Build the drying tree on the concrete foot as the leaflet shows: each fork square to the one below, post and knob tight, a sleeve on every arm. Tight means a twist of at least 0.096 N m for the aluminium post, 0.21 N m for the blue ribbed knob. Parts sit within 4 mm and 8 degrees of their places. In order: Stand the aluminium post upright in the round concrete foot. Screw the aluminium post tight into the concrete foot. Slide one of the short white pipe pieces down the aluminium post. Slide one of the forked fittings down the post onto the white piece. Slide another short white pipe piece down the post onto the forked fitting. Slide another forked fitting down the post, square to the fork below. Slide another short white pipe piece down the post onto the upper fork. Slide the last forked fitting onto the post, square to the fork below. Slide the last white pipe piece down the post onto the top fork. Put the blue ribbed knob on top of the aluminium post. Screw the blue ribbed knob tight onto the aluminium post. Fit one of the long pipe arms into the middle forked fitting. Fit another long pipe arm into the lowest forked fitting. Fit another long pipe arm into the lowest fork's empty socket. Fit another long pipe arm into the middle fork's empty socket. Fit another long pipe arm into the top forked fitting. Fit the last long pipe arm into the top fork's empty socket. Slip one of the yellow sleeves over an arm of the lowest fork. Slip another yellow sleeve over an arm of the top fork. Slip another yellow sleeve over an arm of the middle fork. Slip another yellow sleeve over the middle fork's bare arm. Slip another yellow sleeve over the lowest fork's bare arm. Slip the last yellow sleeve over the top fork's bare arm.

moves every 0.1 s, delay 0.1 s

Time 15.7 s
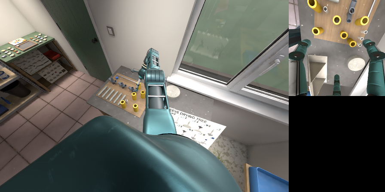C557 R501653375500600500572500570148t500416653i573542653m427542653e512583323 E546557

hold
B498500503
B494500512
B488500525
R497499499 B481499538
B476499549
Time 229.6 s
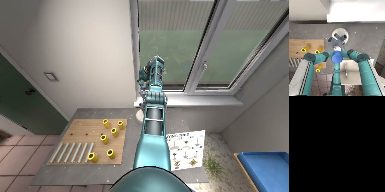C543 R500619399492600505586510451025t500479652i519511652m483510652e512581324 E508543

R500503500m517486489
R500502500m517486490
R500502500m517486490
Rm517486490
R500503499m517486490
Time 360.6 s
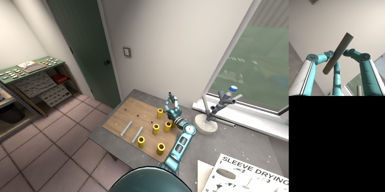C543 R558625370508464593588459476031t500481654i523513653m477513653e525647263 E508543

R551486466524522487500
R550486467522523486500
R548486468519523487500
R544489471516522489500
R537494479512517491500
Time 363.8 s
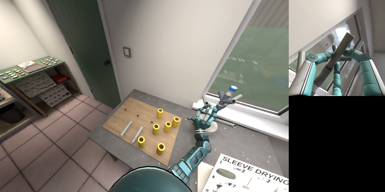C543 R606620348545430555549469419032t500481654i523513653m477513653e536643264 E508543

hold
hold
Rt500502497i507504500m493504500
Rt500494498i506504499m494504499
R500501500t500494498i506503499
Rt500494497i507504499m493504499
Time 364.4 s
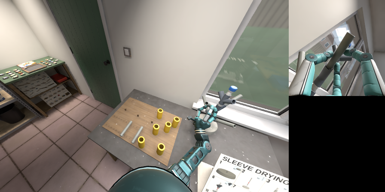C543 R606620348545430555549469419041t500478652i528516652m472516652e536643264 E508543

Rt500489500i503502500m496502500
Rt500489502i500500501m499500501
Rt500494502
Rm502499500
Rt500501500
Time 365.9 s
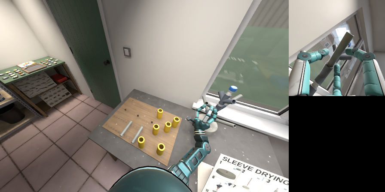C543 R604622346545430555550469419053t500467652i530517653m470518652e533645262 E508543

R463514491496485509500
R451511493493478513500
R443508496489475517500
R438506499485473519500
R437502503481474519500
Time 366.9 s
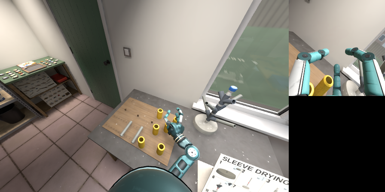C543 R544632349509501600599493491052t500467652i530517653m470518652e511653248 E508543

R436511512468491513500
R437513507468494512500
R436516503468497512500
R436518500467500511500
R439522497466503509500
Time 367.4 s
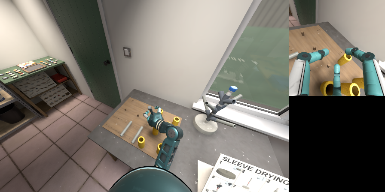C543 R508641352492558581599515499052t500467652i530517653m470518652e509651260 E508543

R441527495465506508500
R444531493464510505500
R446534492463513503500
R451533491466515500500
R459529491471515498500
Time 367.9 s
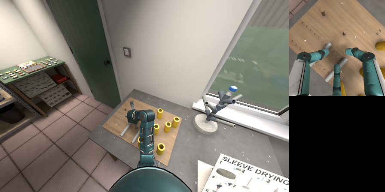C543 R477659347494596528594514470052t500467652i530517653m470518652e499646275 E508543

R471521492479512498500
R482513494488507498500
R492506496495503499500
R497502498498501500500
R500500500
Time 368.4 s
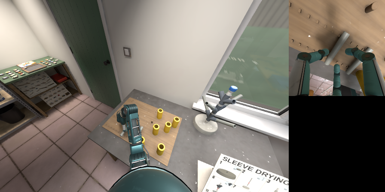C543 R466667343501600500588499453052t500467652i530517653m470518652e493643280 E508543

hold
hold
hold
R500504500501501500500
R501510500
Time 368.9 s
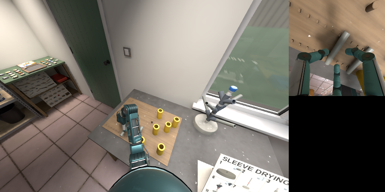C543 R466668343501600501588500452052t500467652i530517653m470518652e493644279 E508543

R501516500
R501519500
R500517500501501501500
R500512500
R500506499500500500500
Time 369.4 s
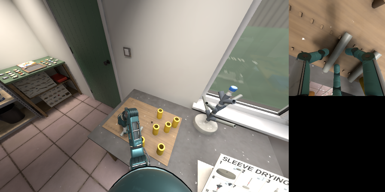C543 R466676343500600501587501452052t500467652i530517653m470518652e494646275 E508543

R500502500
hold
hold
hold
Rt500506503i492496500m507496501
hold
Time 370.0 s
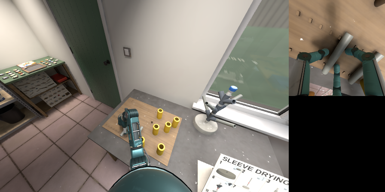C543 R466677343500600501588500452049t500468653i529517653m471517653e494646275 E508543

Rt500508501m507496500
Rt500513498
Rt500513497
Rt500512498
Rt500514496i498499499m502499499
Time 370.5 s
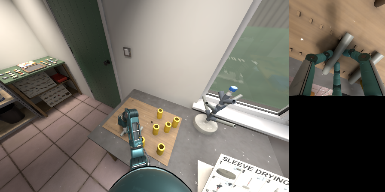C543 R466677343500600501588501452033t500479655i523513653m477513653e495646275 E508543

Rt500515495i497498499
Rt500518492i496498498m504498498
Rt500520490i495497498m505497498
Rt500520490i494497497m506497498
Rt500521489i493496497m507496498
R502500499
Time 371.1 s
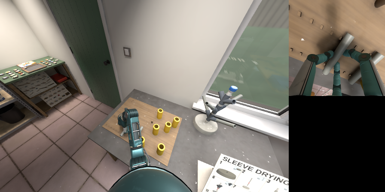C543 R466677344500600501588501452031t500481654i523513652m477513653e495646275 E508543

R502496499
R502491500
R504483504501500499500
R510477509502500497500
R521475517503500495500
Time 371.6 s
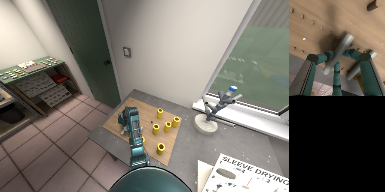C543 R468670345502600503588499452031t500481654i523513652m477513653e494644279 E508543

R532475525505499492500
R542476530506499489500
R548475532507500488500
R551474532507500488500
R552473530506500487500
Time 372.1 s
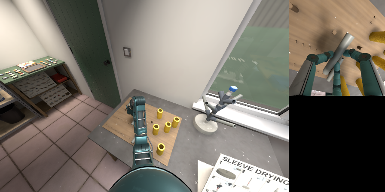C543 R492656362521597514587488452031t500481654i523513652m477513653e499636291 E508543

R552472528506500487500
R552471527506499487500
R553471525505499486500
R554471523505499486500
R555472521504499486500
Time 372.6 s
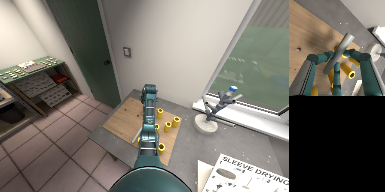C543 R522640376544587524582472451031t500481654i523513652m477513653e507626302 E508543

R556472519504498486500
R557472516503498486500
R557472514502498485500
R557471512502498485500
R557470511502498485500
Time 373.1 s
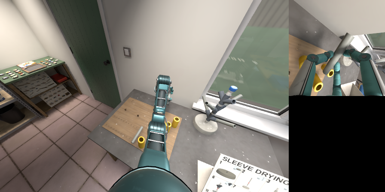C543 R555624385564571529574453452031t500481654i523513652m477513653e518616309 E508543

R556468509501497484500
R555466508501497484500
R554464507500497485500
R554463506499496485500
R554465502499496484500
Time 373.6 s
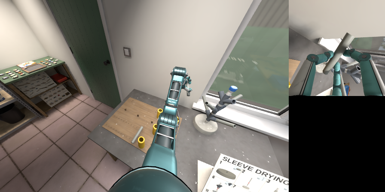C543 R586605390580549534560433456031t500481654i523513652m477513653e531603313 E508543

R555466499499497484500
R554469495498497485500
R550474491497497487500
R539484488497498490500
R527492487498499493500
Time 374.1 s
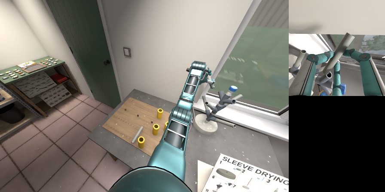C543 R614589386588529537543418463031t500481654i523513652m477513653e543594311 E508543

R513499489499500496500
R504502493
R501502497
R500502499
hold
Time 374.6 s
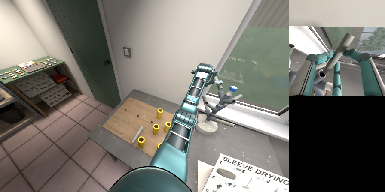C543 R618590383589526536540416463031t500481654i523513652m477513653e545596309 E508543

hold
hold
R500501497
R500502495499501500500
R501505493
R501506493
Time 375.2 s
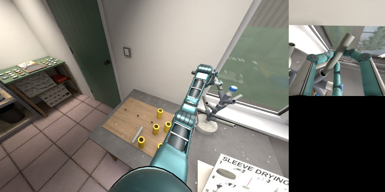C543 R618590381590527535539416464031t500481654i523513652m477513653e545598308 E508543

R501506496501500501500
R500505499503500501500
R501501497506500501500
R501499494509500502500m505497499
R502500492510500503500i495497498
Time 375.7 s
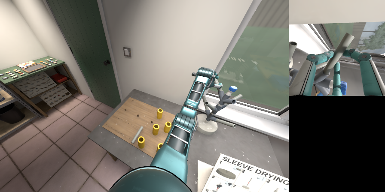C543 R619592379589526537541419458032t500481654i523513652m477513653e545603305 E508543

R502501491509500502500m505497498
R502503490507500501500m506497498
R502504490506501501500
R502504492i494497498
R502504494
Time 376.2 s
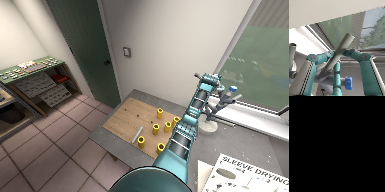C543 R620593374589523540543427447032t500482654i523513652m476514653e546610300 E508543

hold
hold
Rt500502497i507504500m494504500
Rt500494498i506504499m493504500
Rt500494498
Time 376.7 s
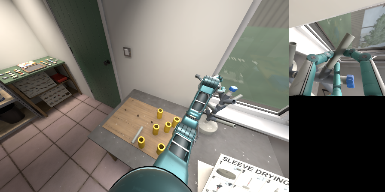C543 R620594373589523540543427447037t500480653i526515652m474515653e546610300 E508543

Rt500494498i507504499m493504500
Rt500489500i503502501m499501500
Rt500490501i501500501
Rt500494501i498499501m502499499
Rt500499501
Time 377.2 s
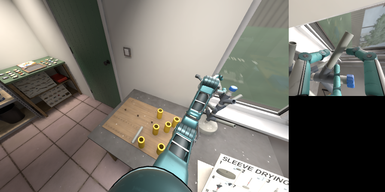C543 R620594373589523540543427447054t500467652i532518652m469518653e546610300 E508543

hold
hold
hold
R495499498
R489498496
R479498495501500501500
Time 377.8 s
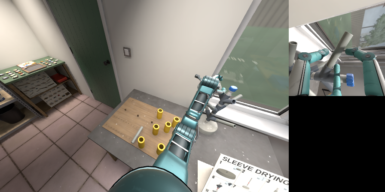C543 R618594372589523540543427447052t500467653i530517653m470517652e545612300 E508543

R468499497502500503500
R456505502503502506500
R448512507504503509500
R443518510505503511500
R442522508505503513500
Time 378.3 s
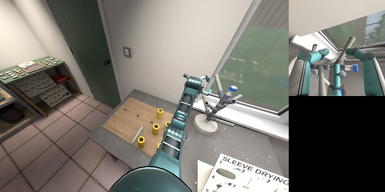C543 R593598374586532539550437441052t500467653i530517653m470517652e533619302 E508543

R442528502504502515500
R445531494503501516500
R447533487502500517500
R449533483502500519500
R448533482501500520500
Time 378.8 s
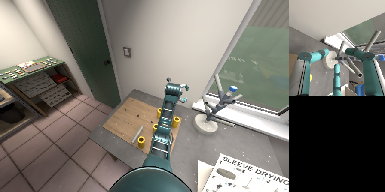C543 R562616370573555540565459437052t500467653i530517653m470517652e520629297 E508543

R446532482501500520500
R446531482500500520500
R446531481499500520500
R447531480496500519500
R449532479494500519500
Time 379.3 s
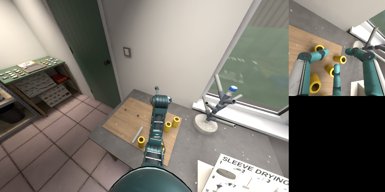C543 R531634359549578539576484437052t500467653i530517653m470517652e510639287 E508543

R449531479493499520500
R448530478492499520500
R447527478491500519500
R446526477490500518500
R450527473488498516500
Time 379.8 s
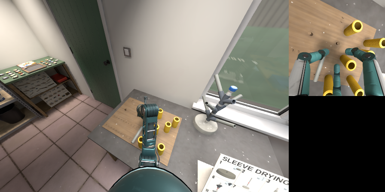C543 R501650347517595526579502438052t500467653i530517653m470517652e503645277 E508543

R458529468486495513500
R471530465486492509500
R482529464486490506500
R491521471489491503500
R497513482494494502500
